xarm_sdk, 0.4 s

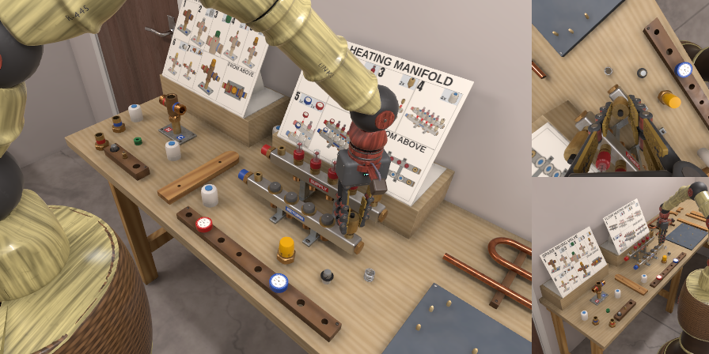R 427 -500 124, 0 0 -100, -55 84 0, 31. Base. Camera -201 -558 760, 70 29 -65, 38 -92 0
arm.set_servo_cartesian([427.3, -499.9, 124.4, -179.9, -0.1, -146.7])
arm.set_gripper_position(200)
base.move(0.0, 0.0, 0.0)

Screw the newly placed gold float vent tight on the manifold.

arm.set_servo_cartesian([427.5, -499.2, 124.4, -179.9, 0.0, -203.9])
arm.set_gripper_position(1)
base.move(0.0, 0.1, 0.0)
